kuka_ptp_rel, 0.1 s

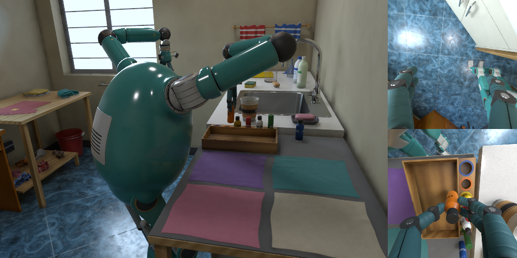R joints 124 60 -84 125 112 -80 46, 345 -83 148, 0 0 -100, 73 69 0, 22, tips 0 -21 145, 12 17 146, -12 18 146. L joints 64 126 -40 115 -59 89 -73, 319 455 206, 0 0 -100, 0 -100 0, 126, tips 0 75 145, 12 -74 147, -12 -74 147. Torso joints 451. Base. Camera -469 -1082 524, 49 80 -35, 84 -54 -4

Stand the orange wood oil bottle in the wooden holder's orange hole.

R: PTP_REL {A1 0.41, A2 -1.89, A3 -0.52, A4 -1.33, A5 -0.13, A6 0.47, A7 0.43}
R: GRIP(6.5)
L: PTP_REL {A1 0.01, A2 0.05, A3 -0.05, A4 0.01, A5 0.02, A6 -0.04, A7 -0.05}
